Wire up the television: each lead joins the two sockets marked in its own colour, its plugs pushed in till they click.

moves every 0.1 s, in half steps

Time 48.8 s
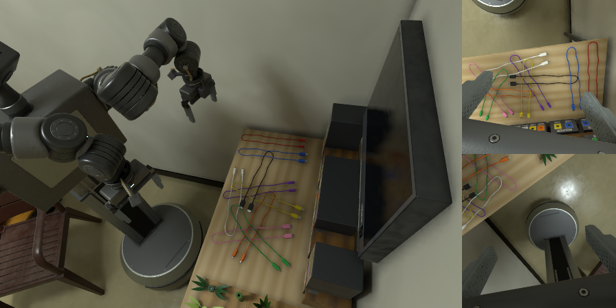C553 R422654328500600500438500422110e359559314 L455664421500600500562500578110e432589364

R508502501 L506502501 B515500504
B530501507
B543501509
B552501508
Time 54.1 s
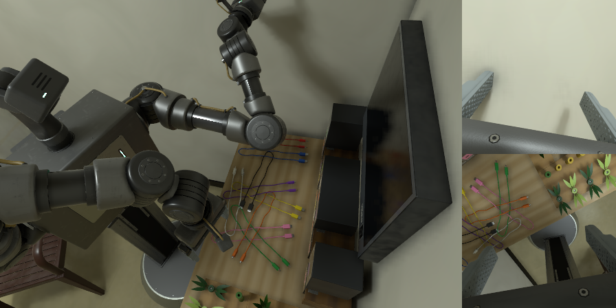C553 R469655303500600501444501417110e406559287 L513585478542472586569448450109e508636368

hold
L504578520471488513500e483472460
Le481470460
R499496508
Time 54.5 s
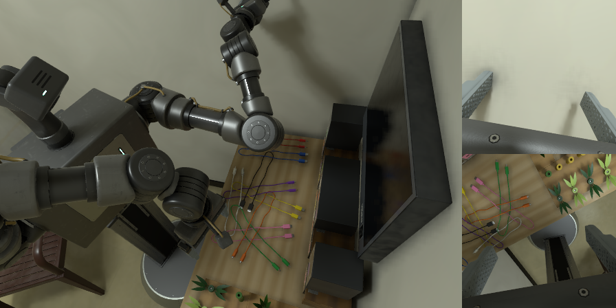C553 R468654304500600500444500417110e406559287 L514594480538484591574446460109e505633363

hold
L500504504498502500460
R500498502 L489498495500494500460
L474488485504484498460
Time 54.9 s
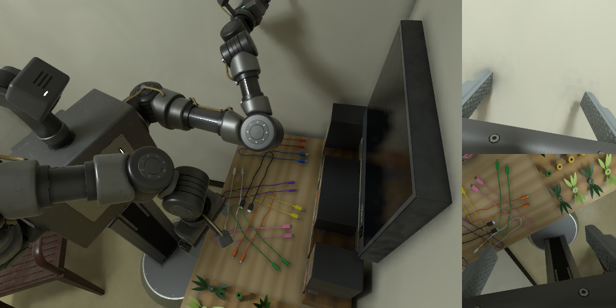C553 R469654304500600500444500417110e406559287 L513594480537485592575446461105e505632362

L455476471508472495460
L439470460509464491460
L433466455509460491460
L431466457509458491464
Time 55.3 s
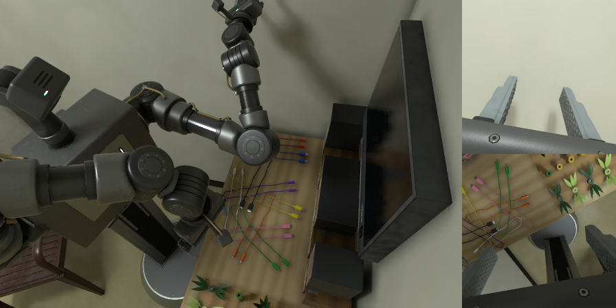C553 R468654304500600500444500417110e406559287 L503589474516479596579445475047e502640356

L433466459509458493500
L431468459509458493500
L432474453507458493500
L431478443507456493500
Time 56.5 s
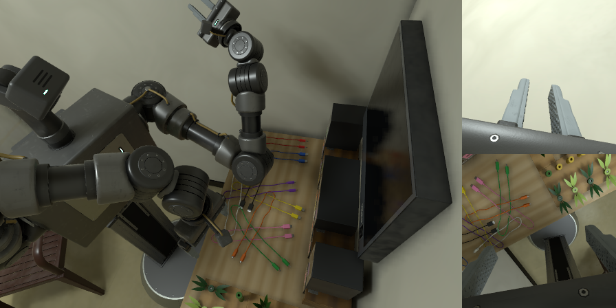C553 R468654304500600500444500417110e406559287 L465579439437471572569437535025e497657355

L448512425500454496500
L451516423498454496500
L455522422498456496500
L459524420499456494500
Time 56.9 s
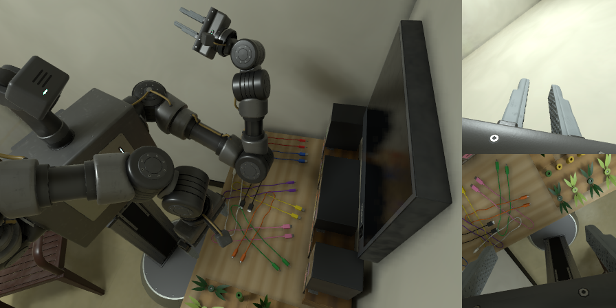C553 R468654304500600500444500417110e406559287 L455582424418473551554435554025e498666362

L463530418501456494500
L469536415503456492500
L474544412505456491500
L478550412505456489500
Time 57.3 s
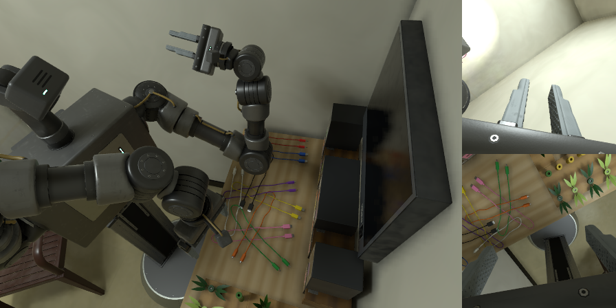C553 R468654304500600500444500417110e406559287 L449588408406477525534432565025e500677378

L484558411507458487500
L488564411509458487500
L494570410509458487500e496522665
L498576412508458485500e494498670
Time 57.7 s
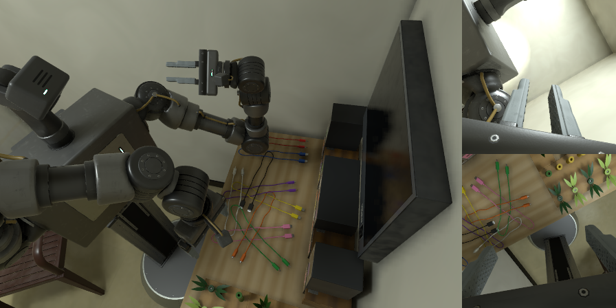C553 R468654304500600500444500417110e406559287 L447600390401484498511426567025e499685406

L505582413510458483500
L510586412512458483500
L515590416512460483500
L519594417512460483500
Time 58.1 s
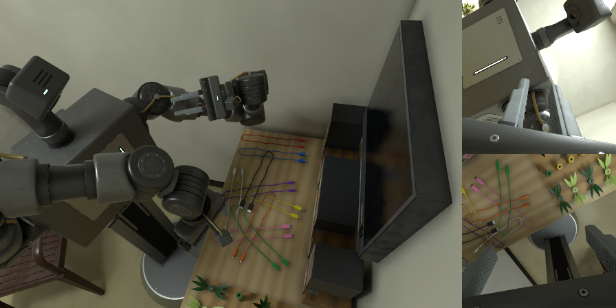C553 R468654304500600500444500417110e406559287 L448617374404495473487422561025e498679434

L526600421512460481500
L532602424512460479500
L538604427512460479500
L541604433512460479500
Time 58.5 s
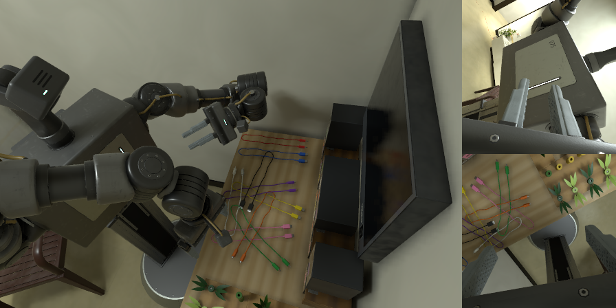C553 R468654304500600500444500417110e406559287 L454636360414509450464420548025e496672446

L545606437512460479500
L550606440512460477500
L554604446512460477500
L557604451512460479500
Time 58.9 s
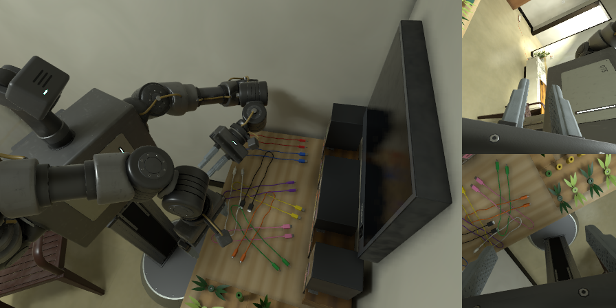C553 R468654304500600500444500417110e406559287 L463656348431524432444423530025e494672450

L562604457512460479500
L564602461512462477500e484526502
L567598467512462477500
L569596472510460477500
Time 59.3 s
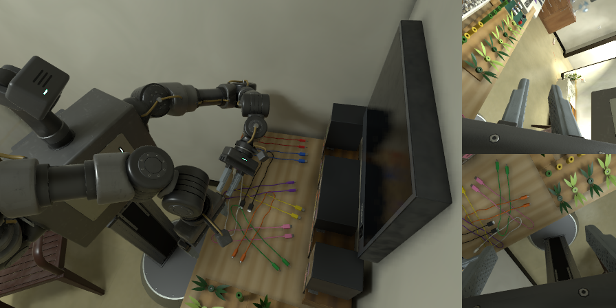C553 R468654304500600500444500417110e406559287 L475676341454537420429430509025e491677451

L570594478510460479500
L571592486510462479500
L572588492510462477500
L574586500512460477500
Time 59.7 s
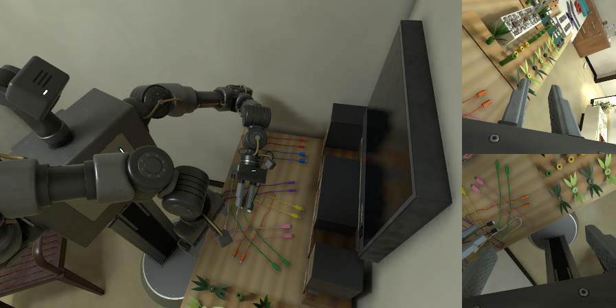C553 R468654304500600500444500417110e406559287 L488694338480547414421441486025e486683452

L575584506512460477500
L574580514512460479500
L571576520512462479500
L570572529512462479500
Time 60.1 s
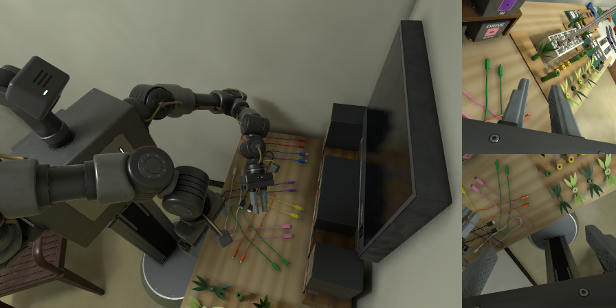C553 R468654304500600500444500417110e406559287 L501710340508554416420454462025e478689455

L567570539514462478500
L564568547514462478500
L558564556516462480500e435540513
L551558563518462480500
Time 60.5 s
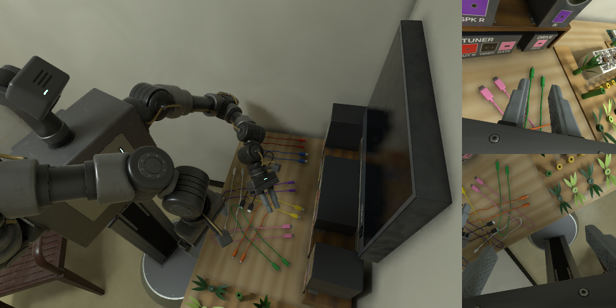C553 R468654304500600500444500417110e406559287 L513723348534559426426468440025e468696457

L543548560518468484500
L532536551515476488500
L519520530507484493500
L507508513504492496500
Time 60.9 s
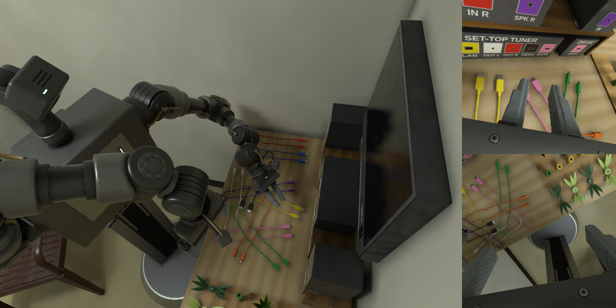C553 R468654304500600500444500417110e406559287 L518731357549562438435479427025e459700459

hold
L502498500
hold
L505508506502498500500
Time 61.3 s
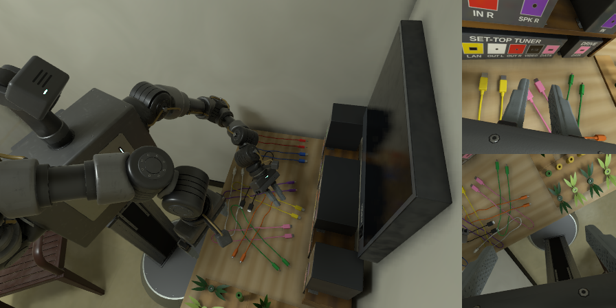C553 R468654304500600500444500417110e406559287 L519731358551561440436481426025e459701459

L512524519506494497500
L520544538511486495500
L530564553517480492500
L533578561521478492500
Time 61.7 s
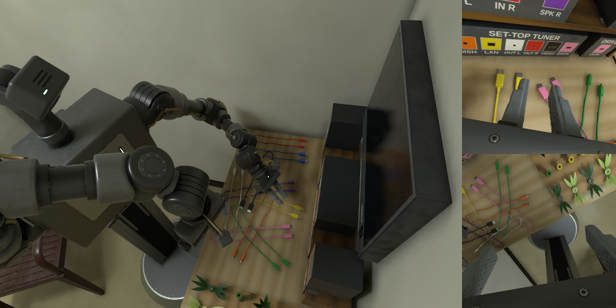C553 R468654304500600500444500417110e406559287 L523739364557564448441488420025e453704459

L534586557519480492500
L531580541515484492500
L522568522510490495500
L515548506
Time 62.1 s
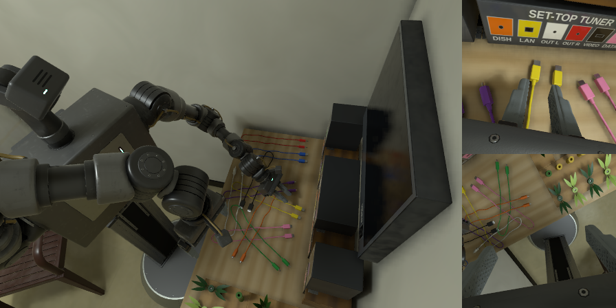C553 R468654304500600500444500417110e406559287 L529754372565566462450499413025e446710454

hold
hold
L498500500
hold
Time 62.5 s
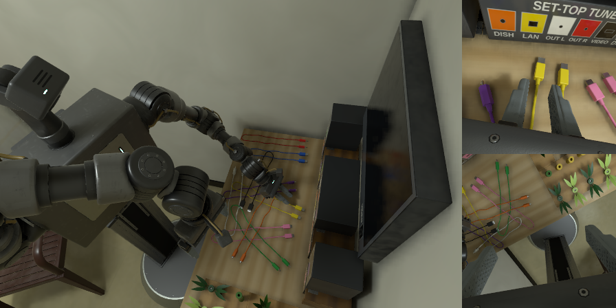C553 R468654304500600500444500417110e406559287 L530757372565565462450499413025e445711453

L500502500
L511510493
L525522487e509514473
L532528482
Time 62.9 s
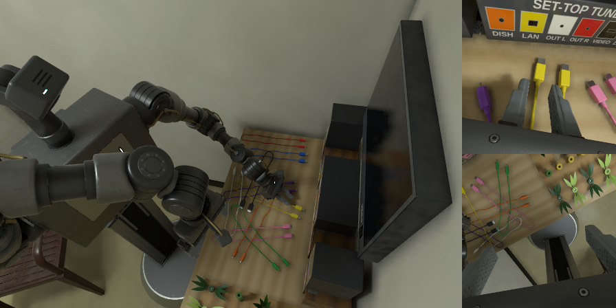C553 R468654304500600500444500417110e406559287 L531758372565565462450499413025e446712451

L534530482
L532528480
L529526485
L521520488
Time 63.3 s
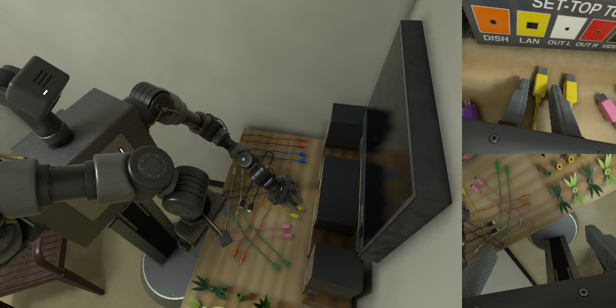C553 R468654304500600500444500417110e406559287 L538765368565565462450499413025e450714444

L513514493
hold
hold
hold
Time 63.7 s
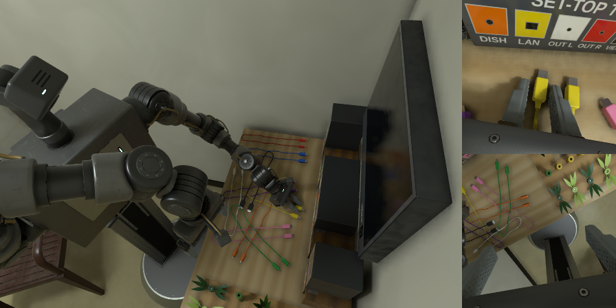C553 R468654304500600500444500417110e406559287 L539766367566565462451500413026e451714443

hold
L504504498500500500475
hold
hold
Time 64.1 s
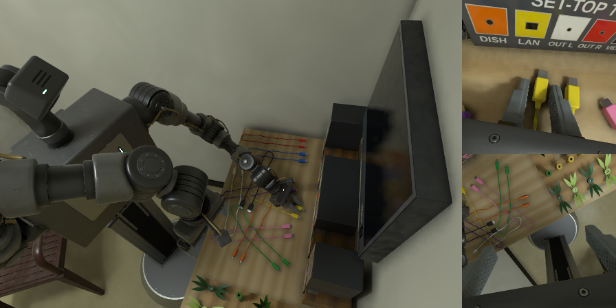C553 R468654304500600500444500417110e406559287 L539766367566565463451500413026e451714443

hold
hold
hold
hold
hold
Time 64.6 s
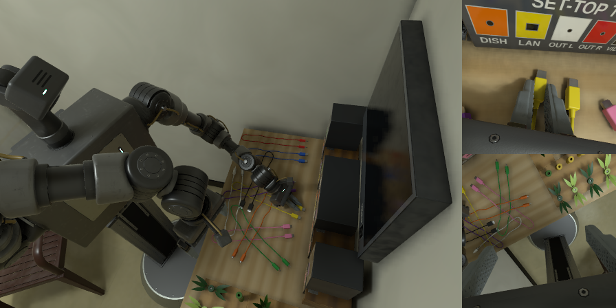C553 R468654304500600500444500417110e406559287 L540766367566565463451500413014e451714443

L494482501
L489460507
L494440533500496500500
R498500502 L501438562500490500500e494474551
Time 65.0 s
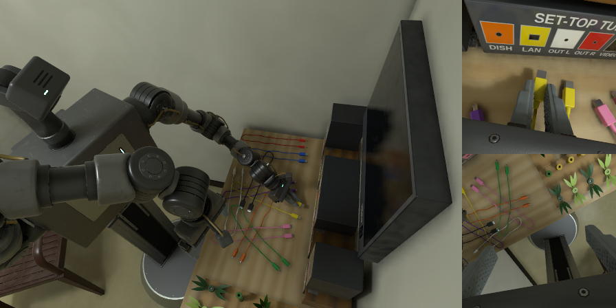C553 R469654304500600500444500417110e406559287 L539758371566565464452500412014e451712447

L518452589500486500500e494470555
L531476599500484500500
L540490604500482500500
L543494602500482500500
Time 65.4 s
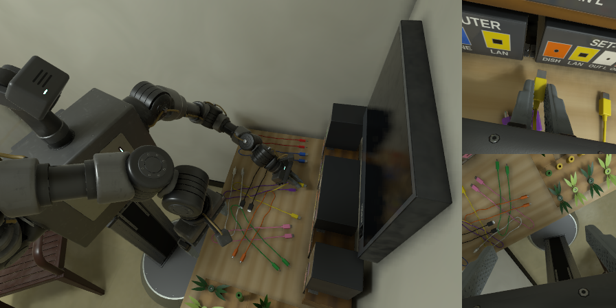C553 R468654305500600500444500417110e406559287 L544753390570565471462499407014e450706457

L552502587500484500500
L557512564500486500500e518492498
R498500498 L556518530e524506477
R500500498 L545520505502496500500
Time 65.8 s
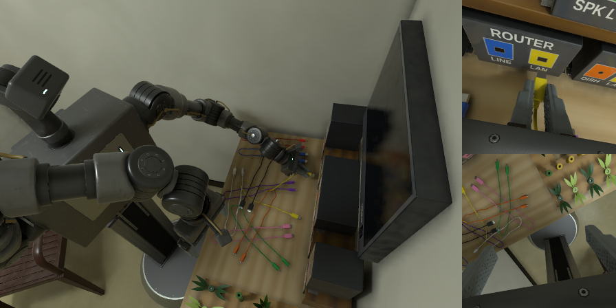C553 R468654305500600500444500417110e406559287 L555756401572565476469499405014e453704459

L528514495
L512506497
hold
hold
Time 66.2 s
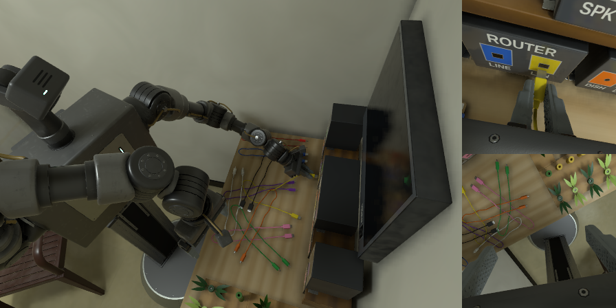C553 R468654304500600500444500417110e406559287 L557757400572566477470500405014e456705456

hold
L510500497
L519500494
R500500498 L525500491
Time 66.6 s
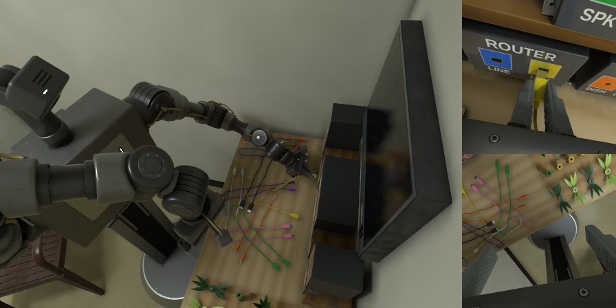C553 R468654304500600500444500417110e406559287 L559757400572566477470500405014e457705455

L523498491
L525498493
hold
L523498493
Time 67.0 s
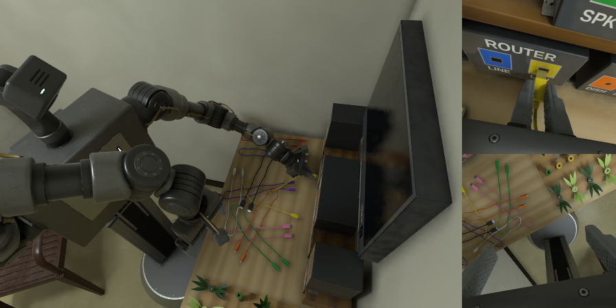C553 R467654305500600500444500417110e406559287 L559757400571567478470500405014e458704454

hold
hold
L514500497
L504498500
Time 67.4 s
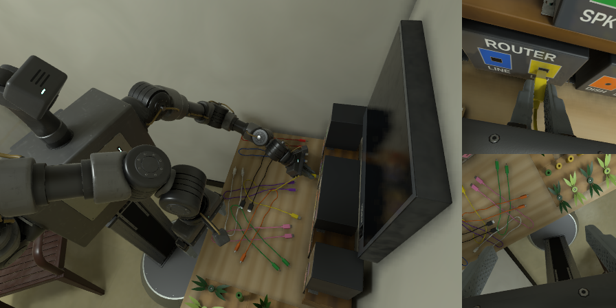C553 R467654305500600500444500417110e406559287 L559757400571567478470500405014e458704454

L506496497
L506498499
L510496499
L518496496
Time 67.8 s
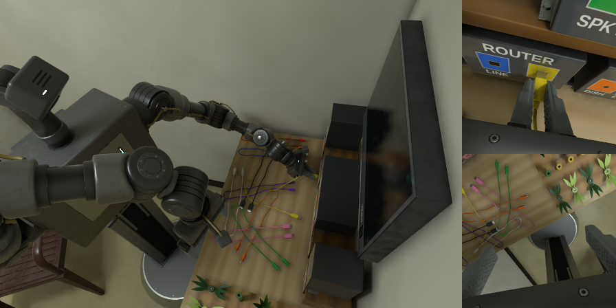C553 R468654304500600500444500417110e406559286 L560757399571566477469500405014e458704454

R502500502
hold
hold
hold
L518498498
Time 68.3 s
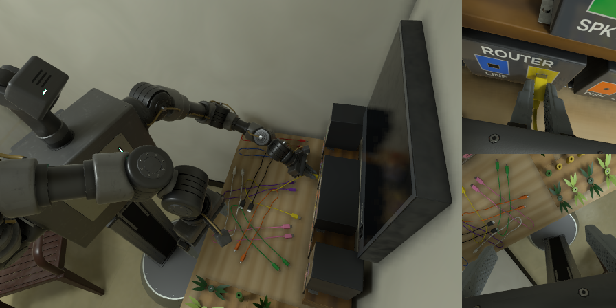C553 R468654305500600500444500417110e406559287 L561757399571566477469500405014e459704454

L526498495
R502502498 L531498493
L533498492
hold
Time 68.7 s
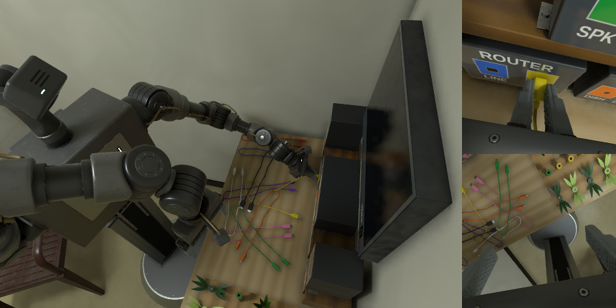C553 R467654305500600500444500417110e406559287 L562757399571567477469500405014e461704453

hold
L518498498
L508498501
L504498502
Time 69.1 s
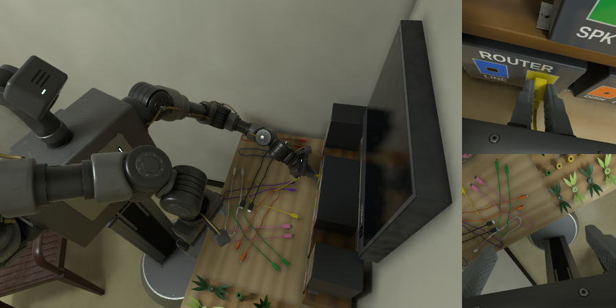C553 R468654305500600500444500417110e406559287 L562757399571567477469500405014e461704453

L500498502
L500498502
L500498502
hold
hold
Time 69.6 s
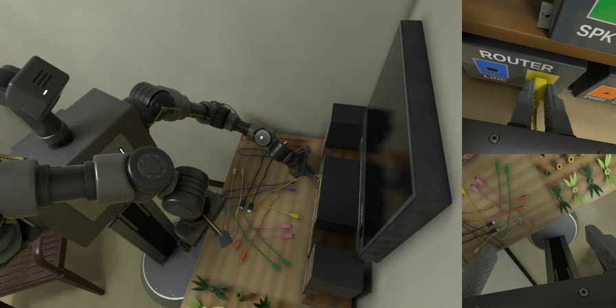C553 R468654304500600500444500417110e406559286 L562757399572566477470500405014e460704453

L500498502500500498511
hold
hold
hold
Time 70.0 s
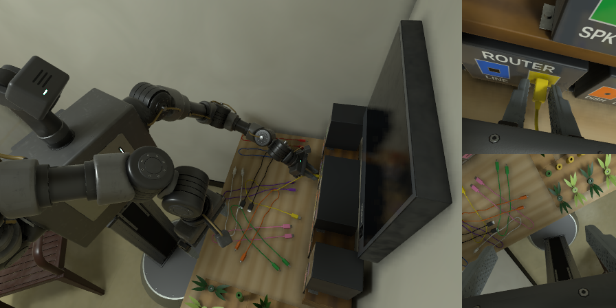C553 R468654304500600500444500417110e406559287 L562756399572566477470500405025e460704454

hold
R500500500
L488490501e489502505
L468472505
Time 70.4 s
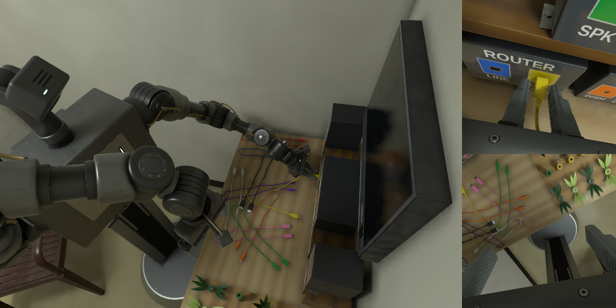C553 R469654304500600500444500417110e406559287 L561755399572565477470500405025e459704454

L445462496500502500500
L425462474500506500500
L413476443500510500500
L415490419500514500500e463522492
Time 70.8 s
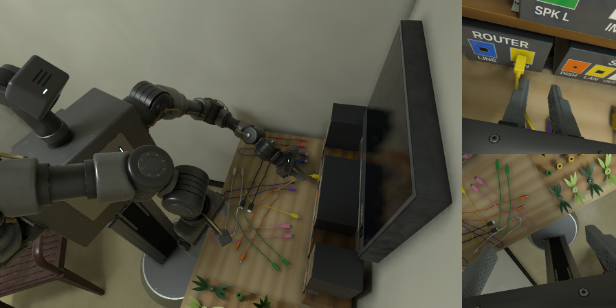C553 R468654305500600500444500417110e406559287 L548749395571565475467500406025e452703460

L417500404500514500500e465534476
L419502400500514500500e466538467
L419506400500514500500e468538461
L421510404498516500500e465538456
